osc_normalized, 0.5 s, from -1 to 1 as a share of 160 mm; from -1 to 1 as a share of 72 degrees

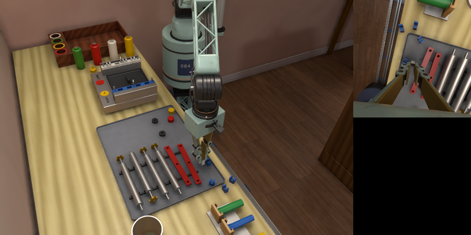R 953 -65 59, 0 0 -100, 45 -90 0, 13. Base. Camera 1701 -249 980, -73 8 -68, 11 99 0

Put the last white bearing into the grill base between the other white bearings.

[-0.314, -0.178, 0.479, -0.001, 0.002, 0.082, 1.00, 0.000, 0.000, 0.000]
